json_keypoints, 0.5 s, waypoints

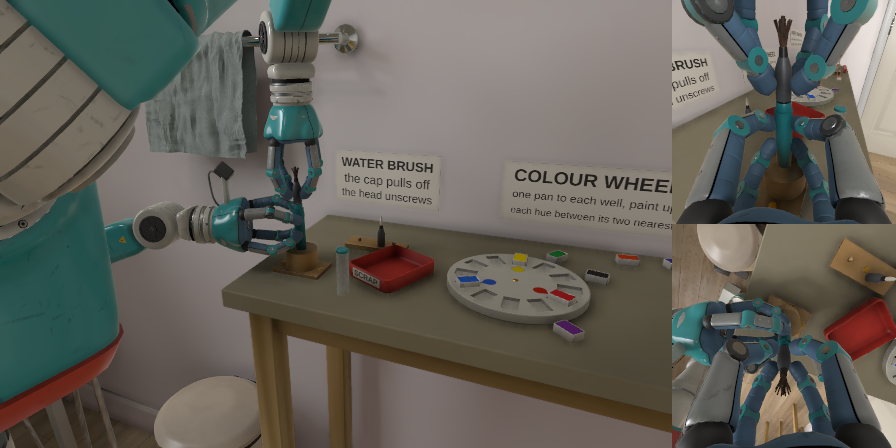R 459 -133 992, 0 0 -100, -22 -97 0, 19, tips 0 -16 123, 16 0 123, 0 17 123, -16 0 123. L 456 -130 934, 50 -87 -1, -61 -36 71, 20, tips 0 16 122, 17 0 122, 0 -17 122, -16 0 122. Base. Camera -84 -558 1187, 78 51 -35, 54 -84 -3
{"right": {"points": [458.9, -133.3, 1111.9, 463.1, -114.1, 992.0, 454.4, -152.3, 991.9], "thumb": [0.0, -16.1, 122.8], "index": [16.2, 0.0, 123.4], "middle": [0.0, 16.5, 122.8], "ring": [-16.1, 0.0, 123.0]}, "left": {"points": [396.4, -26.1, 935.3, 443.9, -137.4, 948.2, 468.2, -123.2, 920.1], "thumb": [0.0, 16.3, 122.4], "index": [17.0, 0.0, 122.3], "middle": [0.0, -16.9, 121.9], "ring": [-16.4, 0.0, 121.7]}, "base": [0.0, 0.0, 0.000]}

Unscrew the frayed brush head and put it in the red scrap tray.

{"right": {"points": [458.5, -133.4, 1111.5, 461.2, -117.9, 991.6, 455.0, -148.6, 991.5], "thumb": [0.0, -12.1, 122.8], "index": [10.2, 0.0, 123.4], "middle": [0.0, 12.5, 122.8], "ring": [-11.1, 0.0, 123.0]}, "left": {"points": [396.4, -26.2, 935.2, 448.3, -134.8, 943.0, 463.7, -125.9, 925.2], "thumb": [1.0, -2.7, 111.4], "index": [-9.0, 4.0, 106.3], "middle": [4.0, 6.1, 107.9], "ring": [6.6, 4.0, 107.6]}}
